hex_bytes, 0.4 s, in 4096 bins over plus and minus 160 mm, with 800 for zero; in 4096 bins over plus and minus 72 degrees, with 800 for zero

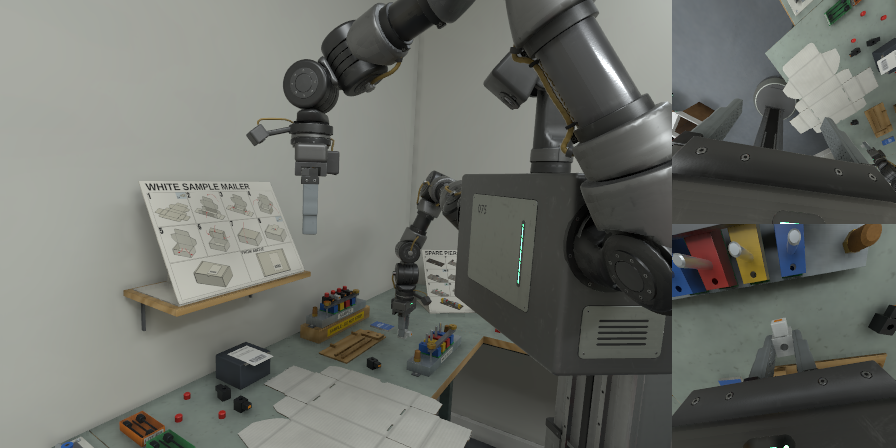R 252 533 1318, 0 100 0, -51 0 -86, 24. L -41 74 631, 0 100 0, -8 0 100, 110. Camera 605, 0 12 99, 100 -3 0

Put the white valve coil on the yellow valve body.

A997A853D8087F8837D56800800800800800800000
